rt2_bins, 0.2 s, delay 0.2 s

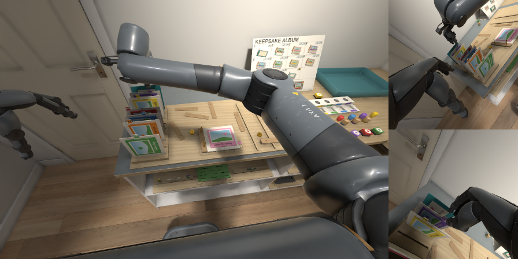R 658 106 228, 5 -1 -100, 100 2 5, 13, tips 17 32 124, 25 62 125, 6 62 125, -13 41 67. L 373 295 307, 0 1 -100, -94 34 0, 96, tips 17 13 122, 29 -106 123, 6 -107 125, -18 -107 121. Base. Head -8 52. Camera 125 -9 573, 61 -9 -79, -14 -99 0

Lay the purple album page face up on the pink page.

0 129 128 128 127 127 128 219 128 128 128 128 128 128 128 128 128 128 128 128 128 128 128 128 128 128 0 128 128 128 128 128 128 128 128 128 128 128 128 128 128 128 128 128
